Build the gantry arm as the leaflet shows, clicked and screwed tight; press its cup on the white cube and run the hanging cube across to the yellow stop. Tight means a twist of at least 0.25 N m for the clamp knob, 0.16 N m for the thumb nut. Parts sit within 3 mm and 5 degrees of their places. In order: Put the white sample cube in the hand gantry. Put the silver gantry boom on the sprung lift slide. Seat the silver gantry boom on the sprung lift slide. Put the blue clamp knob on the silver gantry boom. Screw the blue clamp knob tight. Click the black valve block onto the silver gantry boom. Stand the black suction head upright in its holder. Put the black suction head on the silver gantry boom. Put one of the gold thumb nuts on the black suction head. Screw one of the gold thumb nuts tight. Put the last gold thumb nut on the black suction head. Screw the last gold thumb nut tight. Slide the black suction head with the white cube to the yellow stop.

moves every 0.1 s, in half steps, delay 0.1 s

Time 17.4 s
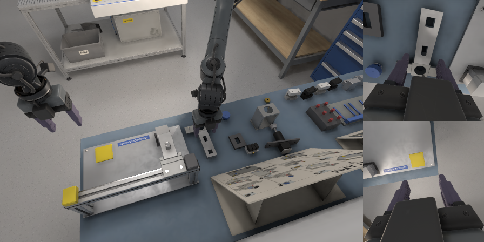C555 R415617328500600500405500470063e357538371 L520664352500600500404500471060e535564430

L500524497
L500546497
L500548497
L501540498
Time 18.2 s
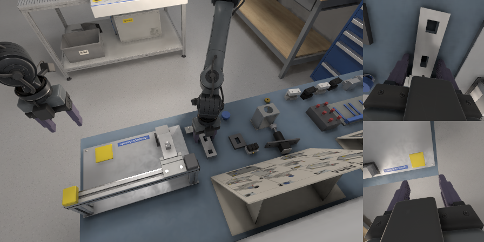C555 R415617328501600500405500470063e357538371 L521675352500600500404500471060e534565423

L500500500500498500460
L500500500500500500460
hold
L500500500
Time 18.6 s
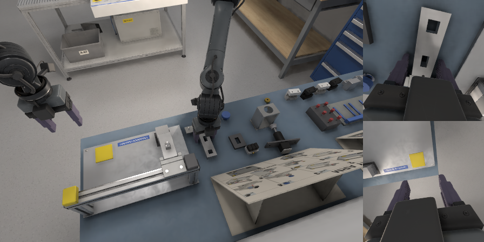C555 R415617328501600500405500470063e357538371 L521675352500600500404500471047e534565423

L500500500500500500460
L500500500500500500490
L500500500500500500490
L500500500500500500490
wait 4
L498476499
L496450499
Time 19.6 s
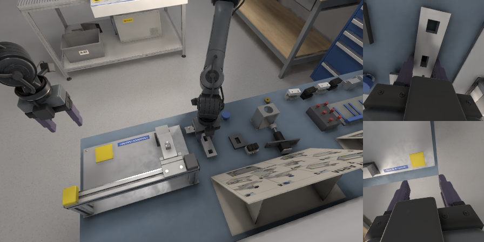C555 R415617328501600500405500470063e357538371 L521674352500600500404500471039e534565424

L484428494
L471414488
L460406485
L459408487500498500500
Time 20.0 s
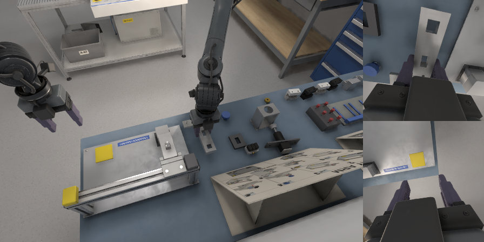C555 R415617328501600500405500470063e357538371 L516657350500600500404500471039e535564431

L460412485
L460412485
L460412485
L462416486501498498500
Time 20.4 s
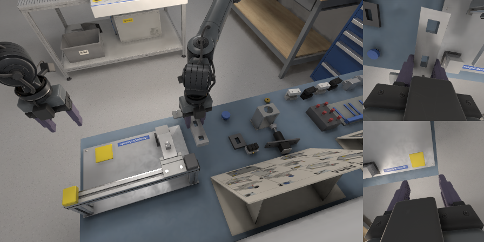C555 R415617328501600500405500470063e357538371 L506635348500600500405500470039e540564429

L471434488
L481454492
R500500500 L490476497
hold
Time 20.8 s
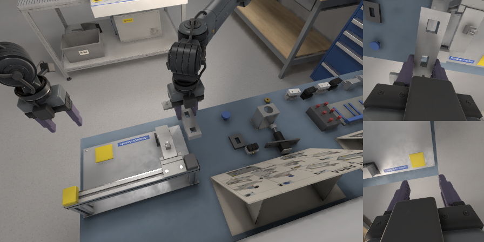C555 R415617328501600500405500470063e357538371 L501625346501600500405501469039e544564425

hold
hold
L476498491499500502500
L451498480
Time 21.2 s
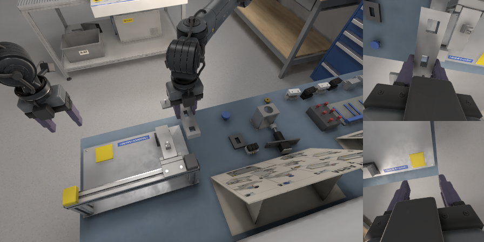C555 R415617328501600500405501470063e357538371 L498625345500600500405500469039e542565424

L434498473
L431500473
L441504480
L458510485
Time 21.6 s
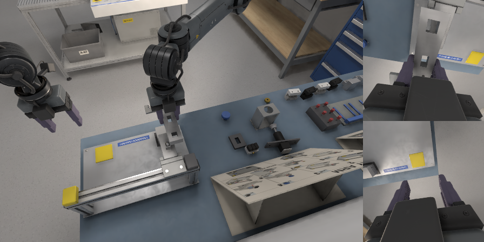C555 R415617328500600500405500470063e357538371 L484626340500600500405500469039e536565414

L478520492
L493524496
L500524500
L500522500
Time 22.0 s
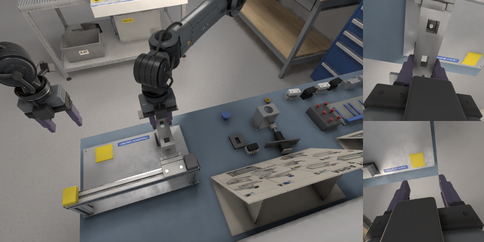C555 R415617328501600500405500470063e357538371 L482632339500600500405500469039e533565413

L500520500
L500518500
L503522500
L501522498
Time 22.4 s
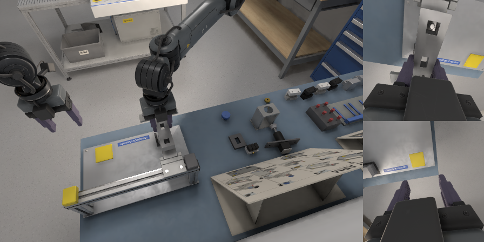C555 R415617328501600500405500470063e357538371 L482636339500600499405500469039e532565413

hold
L501504498
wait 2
L501502498502500501514
hold
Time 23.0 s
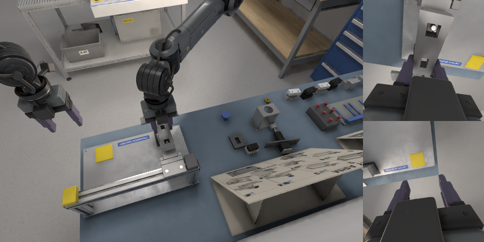C555 R415617328501600500405500470063e357538371 L482637339500600500405500470039e531565413

hold
hold
hold
hold
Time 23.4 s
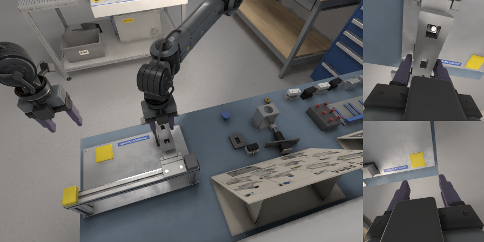C555 R415617328501600500405500470063e357538371 L483637339500600500405500470053e531565413

hold
L499500502
hold
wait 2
L504498493494500498500
